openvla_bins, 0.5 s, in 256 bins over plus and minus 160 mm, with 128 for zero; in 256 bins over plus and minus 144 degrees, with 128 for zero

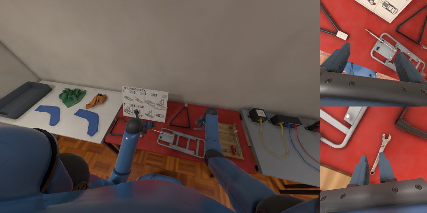R 353 179 907, 0 62 79, -48 -69 54, 24. L -86 136 720, 16 20 97, 97 -19 -12, 94. Base. Camera 902, 0 -62 -78

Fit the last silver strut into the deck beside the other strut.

234 156 102 128 116 113 65 128 128 128 128 128 128 255 128 128 128
